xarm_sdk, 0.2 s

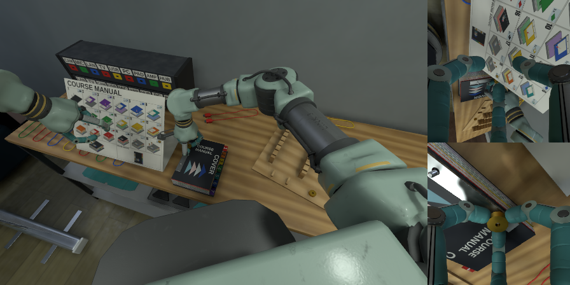R 541 -13 57, 0 0 -100, 95 -31 0, 20, tips 0 -20 132, 16 8 132, -15 9 132. L 546 255 234, 30 -34 -89, 94 25 23, 40, tips 0 28 147, 24 -14 146, -24 -14 146. Base. Head -13 52. Camera 101 -15 648, 59 -14 -79, -23 -97 0
right.set_servo_cartesian([540.7, -13.2, 57.4, -179.9, 0.0, 72.2])
right.set_gripper_position(122)
right.move_thumb(0.0, -19.5, 132.3)
right.move_index(16.1, 8.0, 132.3)
right.move_middle(-14.8, 8.7, 132.2)
left.set_servo_cartesian([545.9, 254.9, 234.3, 165.8, 23.1, 99.3])
left.set_gripper_position(239)
left.move_thumb(0.0, 28.1, 146.7)
left.move_index(24.2, -14.0, 146.4)
left.move_middle(-24.2, -14.0, 146.4)
base.move(0.0, 0.0, 0.0)
head.move(-13.1, 52.1)

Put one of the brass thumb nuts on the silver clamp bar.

right.set_servo_cartesian([539.1, -12.6, 58.8, -179.9, -0.4, 88.2])
right.set_gripper_position(147)
right.move_thumb(0.0, -22.5, 132.3)
right.move_index(18.1, 9.0, 132.3)
right.move_middle(-17.8, 9.7, 132.2)
left.set_servo_cartesian([546.1, 254.9, 234.2, 165.7, 23.1, 99.3])
left.set_gripper_position(242)
left.move_index(24.3, -14.3, 147.0)
left.move_middle(-24.3, -14.3, 147.0)
